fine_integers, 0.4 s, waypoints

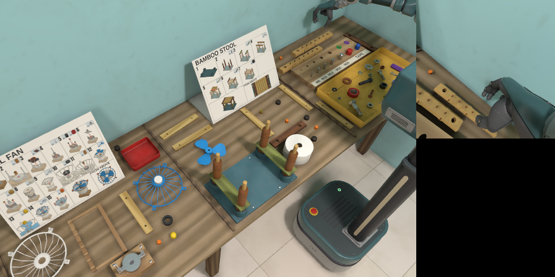R 690 -318 162, 0 0 -100, 100 10 0, 43, tips 15 18 125, 24 76 125, 6 75 125, -10 40 66, -21 39 60. Base. Camera -154 1080 1181, 48 -38 -80, -62 -79 0
68969,-31842,16162,-21079,-23246,-14,4292,1493,1761,12454,2368,7557,12544,613,7549,12519,-999,4011,6627,-2113,3883,5955,0,0,0

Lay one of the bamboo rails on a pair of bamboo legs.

71176,-34942,6070,-22098,-22343,-14,4400,1505,1731,12478,2366,7570,12553,612,7570,12525,-1009,4022,6581,-2060,3859,5954,-1,3,0
